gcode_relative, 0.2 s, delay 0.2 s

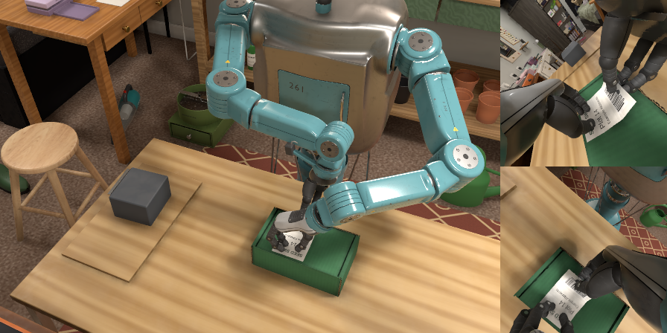R 480 95 814, 67 -12 -74, -75 -7 -66, 0, tips 15 40 124, 20 52 125, 4 51 123. L 560 99 800, 0 0 -100, -9 100 0, 18, tips 16 -31 123, 21 -62 124, 4 -66 124. Base. Camera 1248 335 1728, -66 -32 -68, -42 91 -2

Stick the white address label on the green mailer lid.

T1 G91 G1 X0.0 Y0.0 Z0.0 A0.0 B0.0 C0.0 S2.5
T1 M100 (thumb) -0.2 -3.0 0.5
T1 M100 (index) -0.4 1.3 0.1
T1 M100 (middle) 0.1 2.4 0.1
T2 G91 G1 X0.0 Y0.0 Z0.0 A0.0 B0.0 C0.0 S20.4
T2 M100 (thumb) -0.8 3.6 0.8
T2 M100 (index) 0.0 -1.7 0.1
